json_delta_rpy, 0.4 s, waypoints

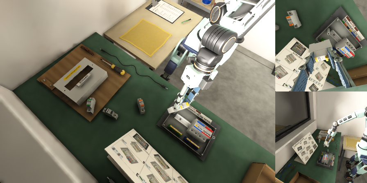R 535 98 228, 31 17 -93, -83 53 -18, 43. Base. Camera 830 46 755, -36 -23 -91, -63 77 6

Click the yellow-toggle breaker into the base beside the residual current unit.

{"arm": {"position": {"x": -16.2, "y": 55.8, "z": -16.7}, "rotation": {"roll": 7.2, "pitch": 5.3, "yaw": 24.0}, "grip": 0.24}, "base": {"forward": -0.1, "left": -0.1, "turn_left": 0.0}}
